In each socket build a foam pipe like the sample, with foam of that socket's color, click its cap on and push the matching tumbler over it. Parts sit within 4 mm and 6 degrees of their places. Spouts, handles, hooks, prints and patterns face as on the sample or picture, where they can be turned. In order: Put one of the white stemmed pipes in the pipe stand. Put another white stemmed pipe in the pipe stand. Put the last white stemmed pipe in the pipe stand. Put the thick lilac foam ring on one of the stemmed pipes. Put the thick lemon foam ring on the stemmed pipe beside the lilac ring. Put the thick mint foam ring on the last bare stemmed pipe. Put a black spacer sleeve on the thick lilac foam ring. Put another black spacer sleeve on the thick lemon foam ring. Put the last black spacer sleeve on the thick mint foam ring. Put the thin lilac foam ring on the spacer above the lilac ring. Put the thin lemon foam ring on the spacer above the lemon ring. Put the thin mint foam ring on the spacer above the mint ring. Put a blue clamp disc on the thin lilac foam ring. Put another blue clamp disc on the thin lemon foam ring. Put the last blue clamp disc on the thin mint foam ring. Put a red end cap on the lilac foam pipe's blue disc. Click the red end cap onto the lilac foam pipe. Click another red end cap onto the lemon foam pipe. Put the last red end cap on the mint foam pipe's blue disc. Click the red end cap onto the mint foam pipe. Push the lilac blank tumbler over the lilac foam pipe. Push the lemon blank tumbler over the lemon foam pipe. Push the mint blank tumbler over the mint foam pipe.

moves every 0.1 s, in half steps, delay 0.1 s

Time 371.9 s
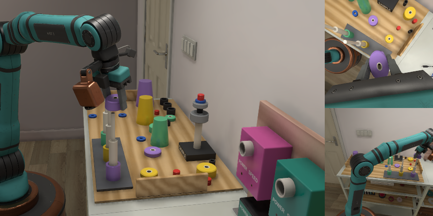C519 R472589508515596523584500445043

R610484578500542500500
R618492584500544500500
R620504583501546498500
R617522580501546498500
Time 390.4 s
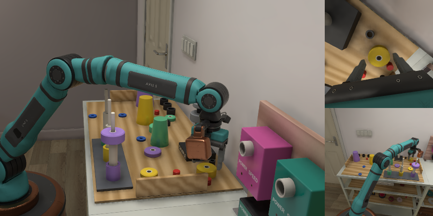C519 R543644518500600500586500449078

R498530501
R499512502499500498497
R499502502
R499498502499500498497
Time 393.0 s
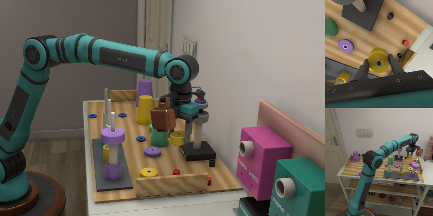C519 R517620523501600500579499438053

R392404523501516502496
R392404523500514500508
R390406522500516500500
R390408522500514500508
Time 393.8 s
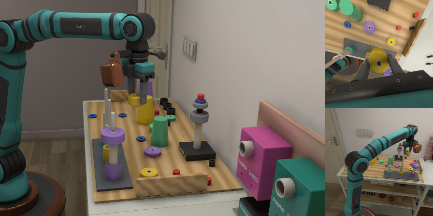C519 R482591530501600500566500425050

R382474524500514500500
R412508518498512501500
R445530513
R477532506
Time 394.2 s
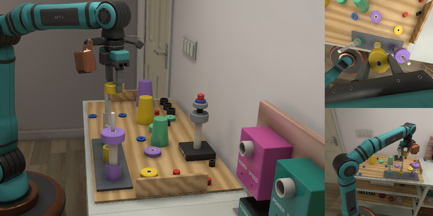C519 R464585533501600500560500420050

R492520502501502502500
hold
hold
R499496502
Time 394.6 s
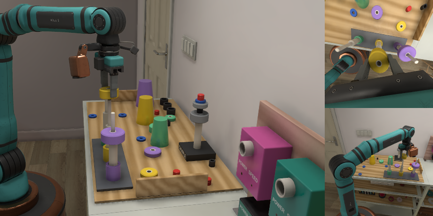C519 R461589534500600500559500419050

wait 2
R498504501
R498508501
R498512501
R499510502
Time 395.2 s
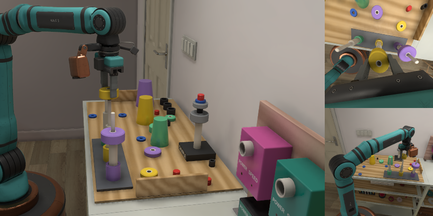C519 R461590534499600500558500419050

R499508502
R499506502
R498504501
R498506501
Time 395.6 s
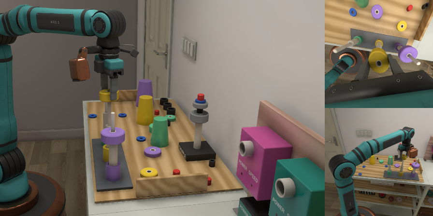C519 R461592534499600500558500419050

R498508501
R499510502499500498508
R499510502499500498508
R499504502500500500508
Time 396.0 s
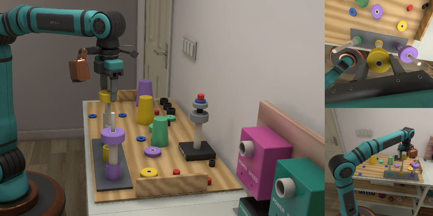C519 R461593534500600500558500419056

R498498501500500500508
R498498501500500500508
R498498501500500500508
R499498502500500500508
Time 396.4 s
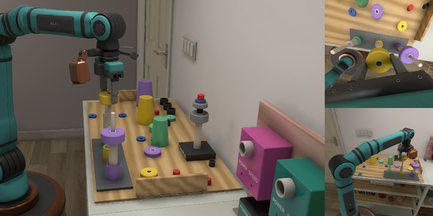C519 R461594534500600500558500419062

R499498502500500500508
R499498502500500500508
hold
R498496501500500500508
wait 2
R499516502500500500508
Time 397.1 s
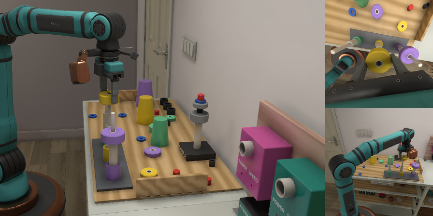C519 R461594534500600500558500419064

R499538502
R497568503
R498586501
R496586501
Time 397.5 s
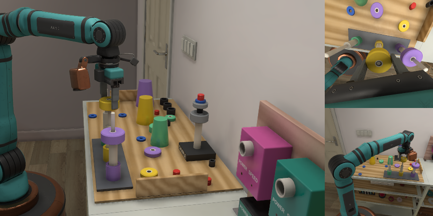C519 R461599534500600500558500419065

R498574501
R498550501
R498530501
hold
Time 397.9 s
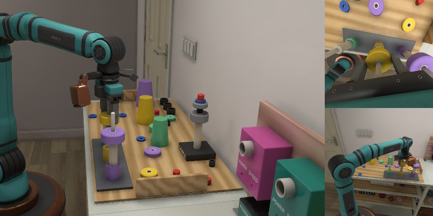C519 R461612534500600500558500419065

R499504502498500499513
hold
hold
R498498501500500500500
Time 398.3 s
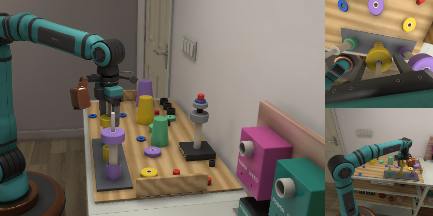C519 R461614534500600499558499419078

R498498501
hold
hold
R499470502
R499440502
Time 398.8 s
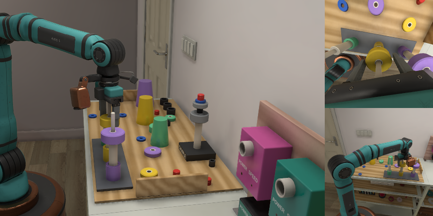C519 R461614534500600500558500419078

R499400502
R500380508500500500494
R519400538
R539436574
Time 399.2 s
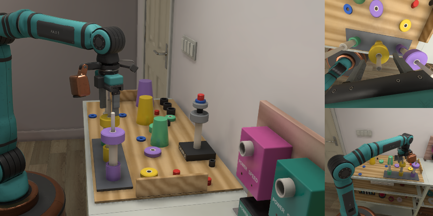C519 R461602534500600500558500419072

R557480609
R567506625
R569520632
R569526632
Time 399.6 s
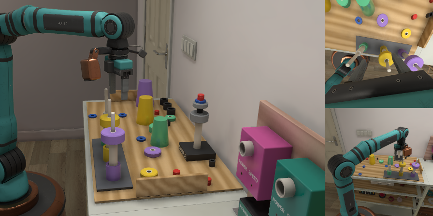C519 R467594545500600499558500419072

R569530632
R567534631
R566540629
R566546627
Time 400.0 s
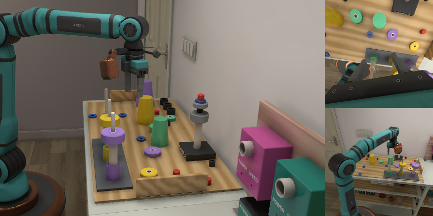C519 R480599569500600499558499419072

R565556623
R563568617
R559584608
R552598598
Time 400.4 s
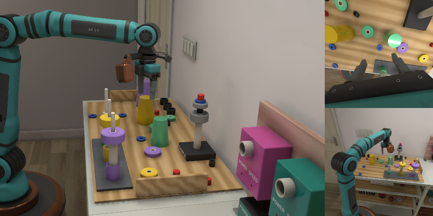C519 R491608589500600499558499419072

R540616578
R528622559
R516610535
R507588519
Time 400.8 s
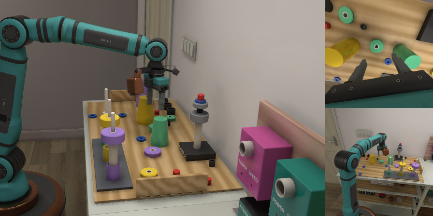C519 R498625603500600499558500419072

R502552508
R498524501
hold
hold
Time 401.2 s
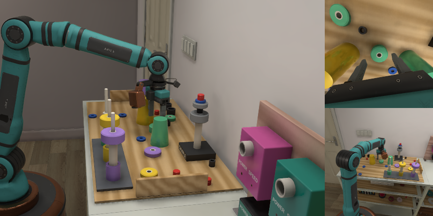C519 R500637605500600500558500419072

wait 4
R499498498
hold
hold
R498518499
R498540499
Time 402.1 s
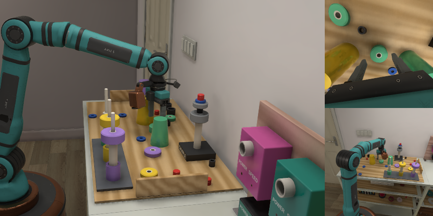C519 R500637605500600500558500419072

R498560499
R498564499500500500497
R498550501
R498530501500500500497
